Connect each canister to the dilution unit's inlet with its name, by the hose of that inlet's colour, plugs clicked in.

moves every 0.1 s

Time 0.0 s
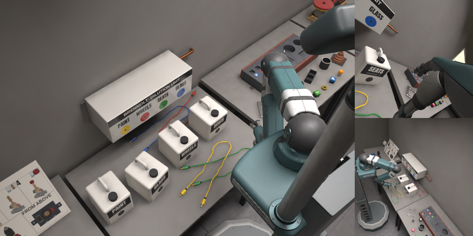C552 R584803458495588546500453589096t515488623i521606624m504606625e587707471

hold
R501500502499500500500
R502501505498501500500
R498497508497498498500
R491491512497494495500
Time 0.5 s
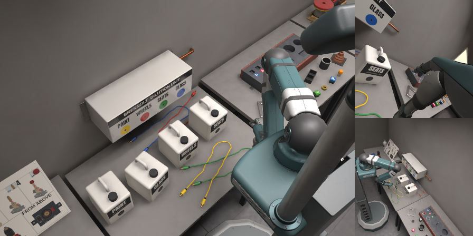C552 R584803460496590544499456590096t515488623i521606624m504606625e587704472

R484486517497490492500
R479482520496488491500
R477481521496487490500
R477480522496486490500
R477480522497487490500
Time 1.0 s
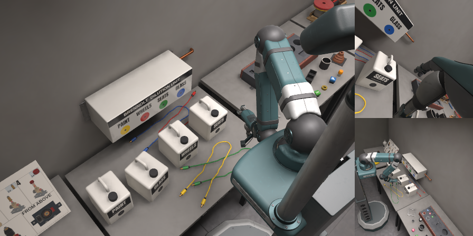C552 R572793472503593537469466588096t515488623i521606624m504606625e576678469

R478481520497488491500
R483486514498491493500
hold
R498499501
hold
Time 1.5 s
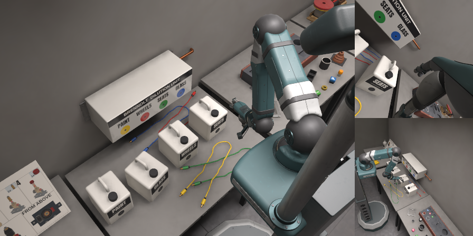C552 R567788476507593536457471585096t515488623i521606624m504606625e572664464

hold
R500500500 B496500503
B485500510
B470499520
B456499528
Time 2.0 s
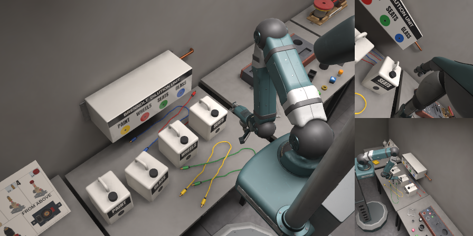C552 R567789471506593536454471584096t515488623i521606624m504606625e573664458

R502498496 B447498533
B442498536
B443498536
B447498533
B456499528
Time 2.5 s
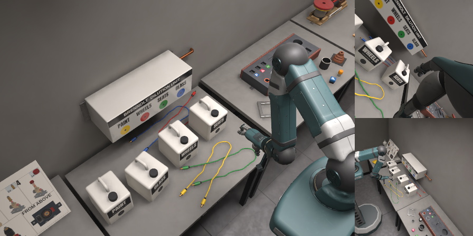C552 R574788442501593537444470577096t515488623i521606624m504606625e580664431

B468499519
B483500511
hold
hold
hold
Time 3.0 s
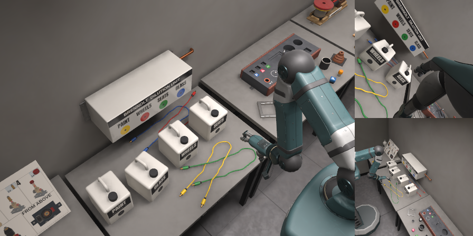C552 R576789434500593536441471575096t515488623i521606624m504606625e584664423

hold
hold
Rm500499500
Ri498500500m500485500
Ri496500500m500453485
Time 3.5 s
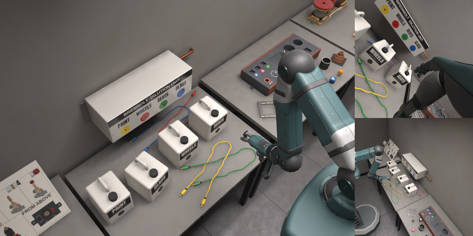C552 R577789434500593536441470575096t515488623i520606624m504596625e584664423

Ri495500500m501445465
Rm502459453
Ri498500500m502483465
Rm501495483
hold
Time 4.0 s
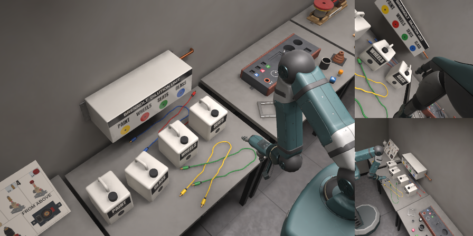C552 R577788434500593536441470575072t515488623i516605624m506544576e584664423

Rm500499498
R495494503499498498500t500511501i500489501m500500499
R486483509497495494500
R479471511495491491500t500513501i500487500
R475461510495489490500t500510496i499487489
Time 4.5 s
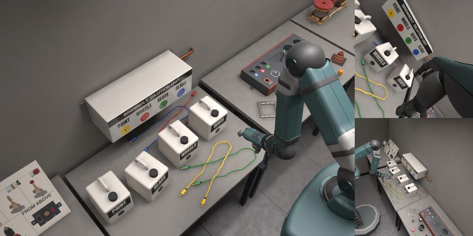C552 R570780437506595532431480570051t515501624i516591625m506544574e584650416

R476455507495489490500t500512490i500486484
R478452504496489491500t501513483i501489485
R480452500497489491500t501510486i502491492
R483451496497489492500t500510491i501491497
R486450491498489492500t499503497i500498498
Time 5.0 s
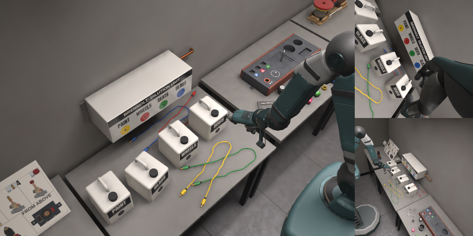C552 R560753438515594529416497555024t516519607i517572608m506544574e593622389

R489450488499489493500t500511497i501491497m500500497
R491451486499490494500t500503500i500498501m501500500
R492452484500489494500t501502500i500499501m500500501
R493452481501489495500t501499501
R494453479502489495500t501504499i501495498m500500499
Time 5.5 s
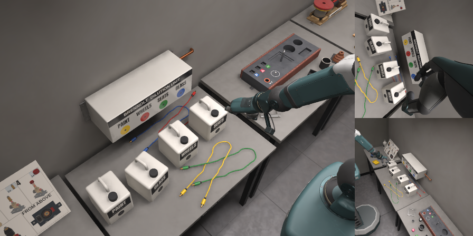C552 R556726429520592534407506536018t517524606i517569607m506544574e610609361

R496457479502489496500t501511496i502488495m500500497
R498462480502490496500t500499500i500501501m500500501
R499474485502493498500t500496501m500500501
R499488493501496499500m500500502
Rt500498501
